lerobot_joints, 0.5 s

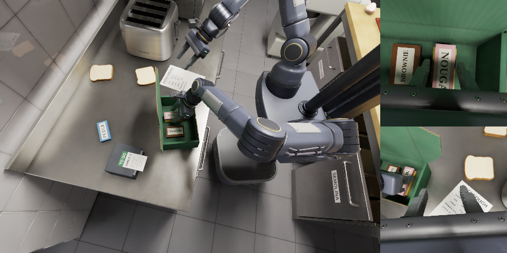R joints 49 34 59 112 103 -26 30, 550 -198 190, 62 27 -74, 40 -92 0, 58. L joints -1 70 39 86 79 -58 88, 594 -17 42, 50 3 -87, 5 -100 0, 49. Torso joints 577. Base. Camera 597 381 783, -9 -41 -91, -100 6 7
{"right_j1.pos": 48.8, "right_j2.pos": 33.7, "right_j3.pos": 59.3, "right_j4.pos": 111.7, "right_j5.pos": 103.4, "right_j6.pos": -26.5, "right_j7.pos": 29.9, "right_grip.pos": 53, "left_j1.pos": -0.6, "left_j2.pos": 70.2, "left_j3.pos": 38.8, "left_j4.pos": 85.7, "left_j5.pos": 79.4, "left_j6.pos": -58.0, "left_j7.pos": 88.3, "left_grip.pos": 44, "t1.pos": 576.5, "forward.pos": 0.0, "left.pos": 0.0, "turn_left.pos": 0.0}

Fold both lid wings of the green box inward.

{"right_j1.pos": 50.5, "right_j2.pos": 54.9, "right_j3.pos": 75.4, "right_j4.pos": 89.7, "right_j5.pos": 123.7, "right_j6.pos": -50.1, "right_j7.pos": -24.0, "right_grip.pos": 36, "left_j1.pos": 2.9, "left_j2.pos": 57.8, "left_j3.pos": 46.0, "left_j4.pos": 95.8, "left_j5.pos": 86.5, "left_j6.pos": -60.5, "left_j7.pos": 82.6, "left_grip.pos": 36, "t1.pos": 576.8, "forward.pos": 0.0, "left.pos": 0.0, "turn_left.pos": 0.0}
